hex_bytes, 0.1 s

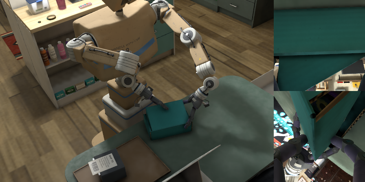R 43 1096 1173, 75 58 -31, -18 64 75, 36, tips 0 -27 146, 0 27 146. L 124 1144 1149, -65 74 -17, 24 -1 -97, 126, tips 0 77 144, 0 -74 145. Base. Camera 1196, -6 64 77, 100 9 0

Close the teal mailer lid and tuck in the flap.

7FF8177F978282087ED8980080E7FB8007EE7F68008008008008008000EA800800800800800800800800800
